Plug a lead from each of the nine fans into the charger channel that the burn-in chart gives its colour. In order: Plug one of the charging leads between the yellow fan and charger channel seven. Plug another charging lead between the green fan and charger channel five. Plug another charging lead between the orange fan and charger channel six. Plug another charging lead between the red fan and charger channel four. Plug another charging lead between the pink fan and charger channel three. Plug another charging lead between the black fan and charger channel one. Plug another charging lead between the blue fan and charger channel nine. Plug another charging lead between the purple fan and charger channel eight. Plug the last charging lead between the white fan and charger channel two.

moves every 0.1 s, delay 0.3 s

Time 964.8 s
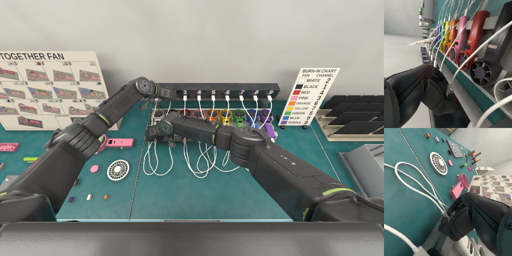C556 R456659340499596529401503488001t519529590i516549591m505536556r492534549l482534545e538591296 L474634385503578563401495511013t514478591i515443592m505464562r492466555l482467550e422587295 E500556

Rm500501504l500500501
R501500499i499501500r500500502
hold
R501498498i499499500 L501498498
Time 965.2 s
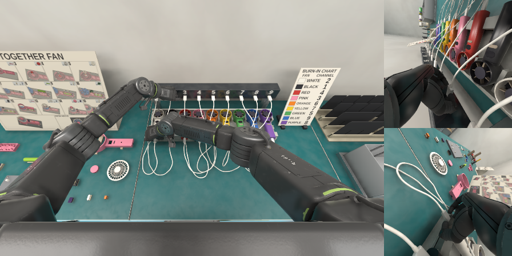C556 R456659340499596529401503488011t514523590i515557592m505536562r492534553l482533549e538591296 L474634385503578563401495511013t514478591i515443592m505464562r492466555l482467550e422587295 E500556

R501494497i500499500 L501496497
R502488495i500498500e508494506 L500493495
R504482492500501500500m499500500e514492509 L500490492
R514479488500504500500i500498500m500500499 L500488489
R527480485500507500500m500500498 L500487486500498499500
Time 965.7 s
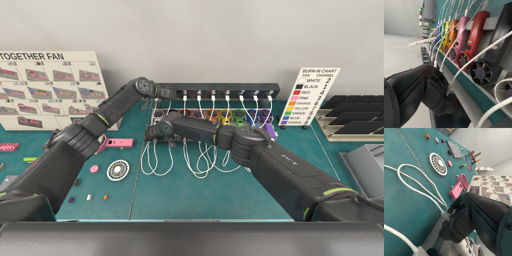C556 R456658339499596529401503488011t514524590i514557592m505537564r492534555l482533550e539590296 L474634385503578563401495511013t514478591i515443592m505464562r492466555l482467550e421587294 E500556

R541484483500511500500 L499488483499496499500
R552488481499514500500 L497491479498493498500
R558490480499515501500 L494495476497490498500
R561490479499516501500 L492499473496488497500
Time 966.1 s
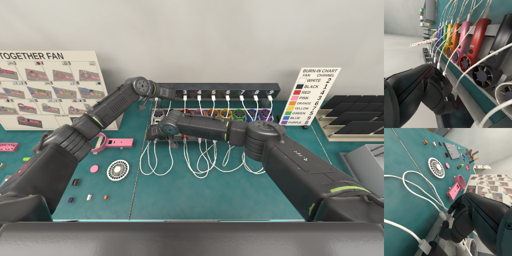C556 R460651336501596529400503492010t514524590i514555592m505537564r492534555l482533550e548588298 L474630382503578563401495511013t514478591i515443592m505464562r492466555l482467550e417586292 E500556

R561490480500516501500 L492501471495487497500
R562491481500517500500 L491503470495486496500
R563493484499517500500 L491503470495485497500
R564494488499517500500 L491503471495485497500
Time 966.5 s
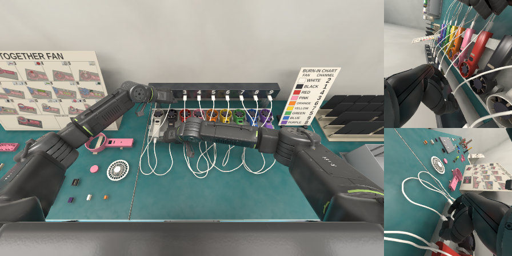C556 R481647329505596528401502512010t514524590i514555592m505537563r492534555l482533550e569590295 L471628373497580560400498498013t514478591i515443592m505464562r492466555l482467550e409587287 E500556

R565494492499517500500 L491502471495485497500
R566494494500517500500 L491502471496485496500
R566495495500517500500 L490502471496485497500
R566495494500517500500e542478467 L490502470496485497500
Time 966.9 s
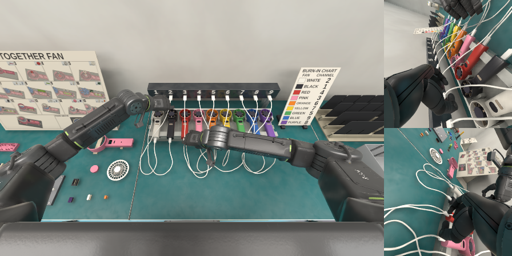C556 R501644324510596527405501530010t514524590i514555592m505537563r492534555l482533550e589591285 L468630364491583555402501482013t514478591i515443592m505464562r492466555l482467550e402590280 E500556

R566495494500517500500 L490502471495485497500
R566495495500517500500 L490502471495485497500
R566495495499517500500 L490503471495486497500
R566494495499517500500 L490503471495486497500
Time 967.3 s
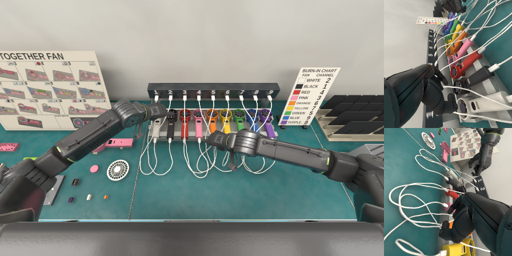C556 R527642322515596524414500551010t514524590i514555592m505537563r492534555l482533550e606586272 L463631352484587547408504462013t514478591i515443592m505464562r492466555l482467550e397593271 E500556

R565494495500517500500 L488503471495485497500
R564494495500517500500 L486502472495485497500
R564495495500517500500 L483502473496485497500
R565494495500517500500 L481502474496485497500
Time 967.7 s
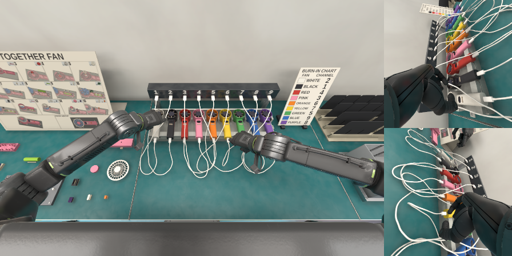C556 R550640321518596520427500568010t514524590i514555592m505537563r492534555l482533550e618576260 L459632342480590538416505446013t514478591i515443592m505464562r492466555l482467550e394595264 E500556

R565494495500517500500 L479502474495485497500
R565494494500516500500 L478501474495485497500
R564494494500515500500 L477501474495485497500
R564494495500515500500 L478502475495485497500
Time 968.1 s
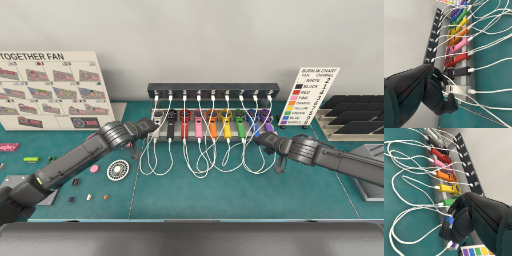C556 R571639320521596516440500580010t514524590i514555592m505537563r492534555l482533550e625564249 L454633333478593530426505432013t514478591i515443592m505464562r492466555l482467550e390595255 E500556

R563494495500515500500 L479502476495486498500
R561494495500514500500 L481502479496488498500
R551495495499511500500 L485501483497491498500
R538496496500508499500 L489501488498493499500
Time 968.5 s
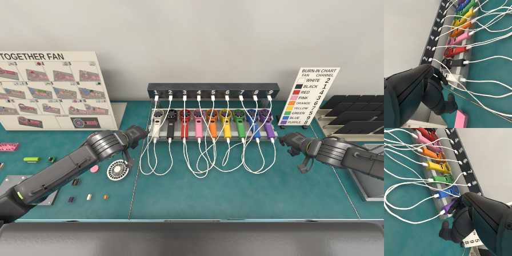C556 R597637318523597511459499591010t514524590i514555592m505537563r492534555l482533550e628552241 L445634323477595519442503418013t514478591i515443592m505464562r492466555l482467550e386592247 E500556

R522497498500505499500 L493500493
R510499499 L497500496499498500500
hold
hold
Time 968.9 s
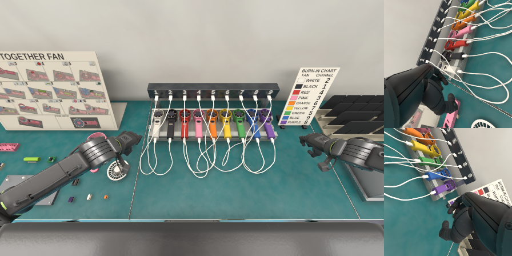C556 R614635316524597508471500596010t514524590i514555592m505537563r492534555l482533550e628545237 L441634317477596514452501412013t514478591i515443592m505464562r492466555l482467550e382588242 E500556

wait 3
R498499499 L498500500
R497499499
hold
hold
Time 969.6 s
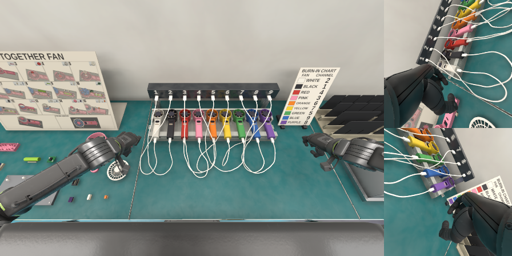C556 R616635316525597507472500596010t514524590i514555592m505537563r492534555l482533550e628544237 L440634317477597513453500412013t514478591i515443592m505464562r492466555l482467550e382588242 E500556

hold
hold
hold
hold
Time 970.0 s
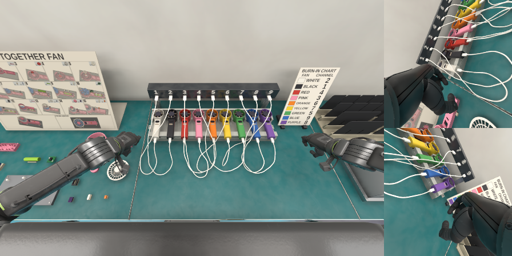C556 R615635316525597507472500596010t514524590i514555592m505537563r492534555l482533550e629544237 L440634317477597513452500412013t514478591i515443592m505464562r492466555l482467550e382588242 E500556

hold
hold
hold
hold
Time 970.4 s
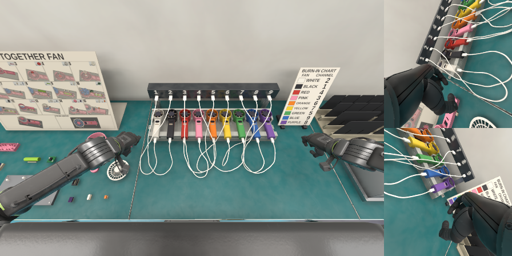C556 R615635316525597507472500596010t514524590i514555592m505537563r492534555l482533550e628544237 L440634317477597513452500412013t514478591i515443592m505464562r492466555l482467550e382588242 E500556

hold
hold
hold
hold
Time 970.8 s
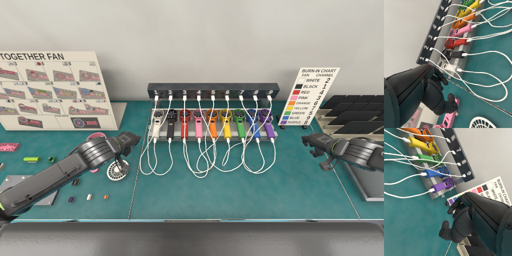C556 R615635316525597507472500596010t514524590i514555592m505537563r492534555l482533550e628544237 L440634317477597513452500412013t514478591i515443592m505464562r492466555l482467550e382588242 E500556

done
